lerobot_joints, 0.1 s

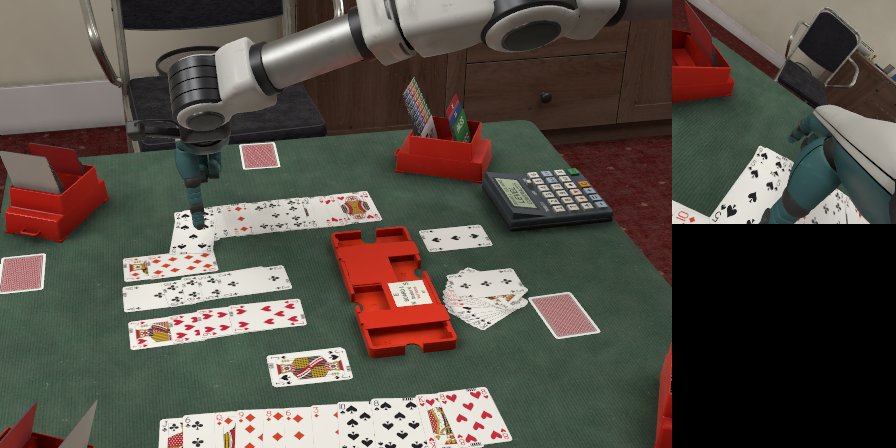R joints -11 81 -42 44 3 61 91, 1050 -261 50, 0 -3 -100, -2 -100 3, 72, tips 15 -12 123, 16 106 123, 6 44 74, -10 40 66. Camera 1093 1008 735, -16 -85 -50, -98 19 0
{"j1.pos": -10.9, "j2.pos": 80.8, "j3.pos": -42.3, "j4.pos": 44.1, "j5.pos": 3.2, "j6.pos": 60.7, "j7.pos": 91.3, "grip.pos": 75, "thumb_x.pos": 15.3, "thumb_y.pos": -12.3, "thumb_z.pos": 122.9, "index_x.pos": 15.5, "index_y.pos": 105.7, "index_z.pos": 123.4, "middle_x.pos": 6.1, "middle_y.pos": 43.8, "middle_z.pos": 74.2, "ring_x.pos": -10.1, "ring_y.pos": 40.3, "ring_z.pos": 65.9}

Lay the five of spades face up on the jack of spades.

{"j1.pos": -11.1, "j2.pos": 80.8, "j3.pos": -42.3, "j4.pos": 44.1, "j5.pos": 3.2, "j6.pos": 60.9, "j7.pos": 91.5, "grip.pos": 50, "thumb_x.pos": 15.3, "thumb_y.pos": 3.8, "thumb_z.pos": 123.6, "index_x.pos": 15.5, "index_y.pos": 86.6, "index_z.pos": 121.1, "middle_x.pos": 6.1, "middle_y.pos": 43.8, "middle_z.pos": 74.2, "ring_x.pos": -10.3, "ring_y.pos": 40.3, "ring_z.pos": 66.2}
